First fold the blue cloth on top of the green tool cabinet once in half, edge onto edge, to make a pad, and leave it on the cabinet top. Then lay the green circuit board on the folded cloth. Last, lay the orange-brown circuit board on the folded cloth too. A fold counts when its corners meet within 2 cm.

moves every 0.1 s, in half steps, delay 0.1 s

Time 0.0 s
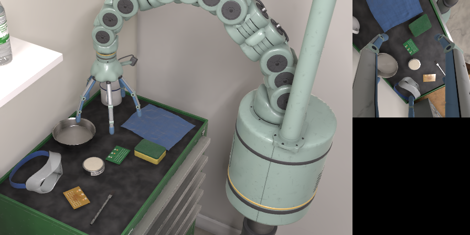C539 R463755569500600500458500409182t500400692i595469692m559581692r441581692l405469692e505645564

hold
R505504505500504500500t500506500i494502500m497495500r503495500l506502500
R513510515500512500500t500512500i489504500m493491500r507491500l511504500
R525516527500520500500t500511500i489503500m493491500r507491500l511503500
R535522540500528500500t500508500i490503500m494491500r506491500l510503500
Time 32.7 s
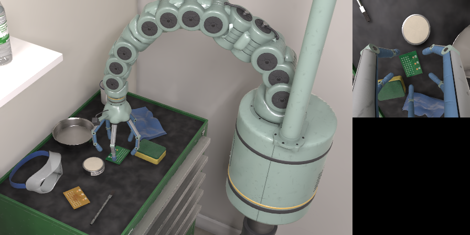C539 R470796573500600500512499599102t500443692i554482692m534546692r466546692l446482692e495672566

R504530503
R502528502
R502526500
R500520500
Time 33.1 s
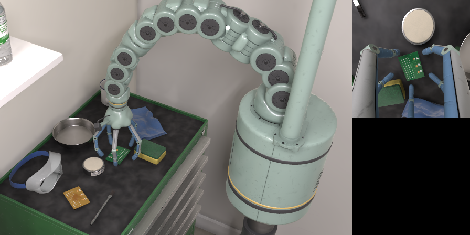C539 R471803573500600499511501599102t500443692i554482692m534546692r466546692l446482692e495677568

R500512500
hold
hold
Rt500503500i497501500m498498500r502498500l503501500
Rt500508500i492503500m495493500r505493500l508503500
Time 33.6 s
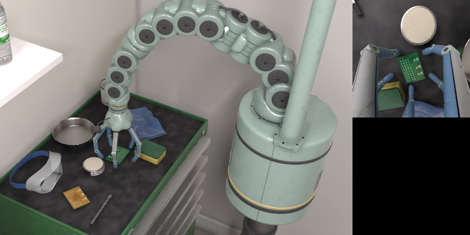C539 R470805573500600500511500599102t500443692i554482692m534546692r466546692l446482692e494679568

Rt500512500i489504500m493490500r507490500l511504500
Rt500512500i489504500m493490500r507490500l511504500
Rt500512500i488504500m493490500r507490500l511504500
Rt500499500i488504500m493490500r500499500l512504500
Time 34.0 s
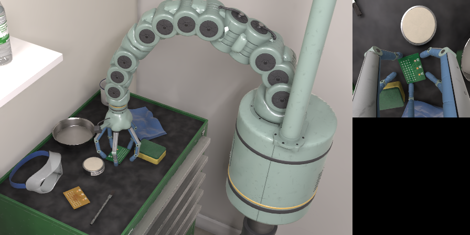C539 R470805573500600500511500599081t500455692i543486692m527537692r471540692l455485692e494679568

Ri501500500m500500499l512504500
Rt500504498i498501499m499499499r502498499l501500499
Rt500511498i493502498m496494498r506492499l504501498
Rt500514498i485505497m491488497r510487498l509503497
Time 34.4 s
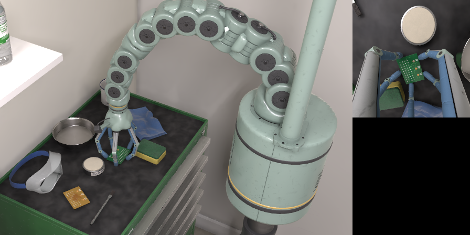C539 R470804573500600500511500599078t500454692i538488692m524533691r471540692l467489692e494679568

Rt500515498i485505497m490487497r512483497l512504497
Ri488504497m492490497r512484497l512504497
Rt500514497m493491498r511484497
Ri490503497m493492498r511484497l513505497
Rm493492497r511484497
Rm492492497r510484497
Rm492492497r510484497
Ri490503498m492492498r510484498l512505497
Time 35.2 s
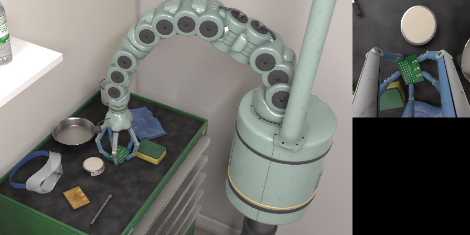C539 R470805573500600500511500599073t500457691i534489691m521529690r471540691l467489690e494679568

Rm491493498r510484498l512506497
Rm491493498r510483498l512506497
Rm491493497r509483497l512506496
Rm491493497r509483497l512506496
Rm490493497r509483497l512506496
Rm490493498r509483498l512506497
Rm490493498r509483497l513506497
Ri491503498m490494498r509483497l513507497
Rm490494497r509483497l513507496
Rm490494497r509483497l513507496
R500498500m490494497r509483497l513507496
R500482500m490494497r509483497l513507496
R502462500i492503498m490494497r509482497l513507496
